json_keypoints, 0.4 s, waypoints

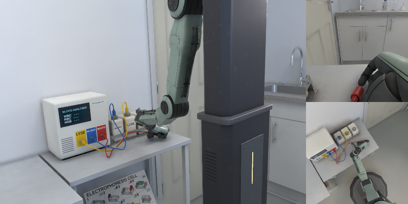R 598 -257 8, 54 -24 -81, -34 -94 5, 25, tips 23 25 129, 22 86 131, 8 52 84, -13 49 74. Base. Camera -609 738 550, 76 -62 -21, -64 -77 -5
{"arm": {"points": [533.3, -228.6, 104.8, 605.3, -236.1, 6.5, 589.9, -278.0, 8.6], "thumb": [22.6, 25.3, 129.3], "index": [22.2, 86.0, 130.9], "middle": [8.3, 52.3, 84.3], "ring": [-13.5, 49.2, 74.4]}, "base": [0.0, 0.0, 0.000]}

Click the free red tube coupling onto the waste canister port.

{"arm": {"points": [518.5, -222.9, 122.6, 584.1, -229.3, 20.0, 572.4, -270.8, 24.3], "thumb": [22.6, 25.8, 128.3], "index": [22.6, 85.0, 129.9], "middle": [8.3, 52.3, 88.1], "ring": [-13.5, 48.4, 79.4]}, "base": [0.2, 0.0, 0.000]}
